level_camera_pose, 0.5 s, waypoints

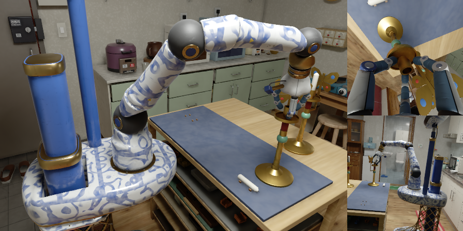R 393 340 782, 15 93 34, 26 -37 89, 41, tips 0 -28 146, 24 14 147, -25 14 147. Base. Camera 1410, 1 43 90, 100 -2 0
R598585446515593534526463589041t500500500i500500500m500500500 B500500500

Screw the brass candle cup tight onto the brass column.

R598585445515593534429486569040i499500499m500501500 B500499500
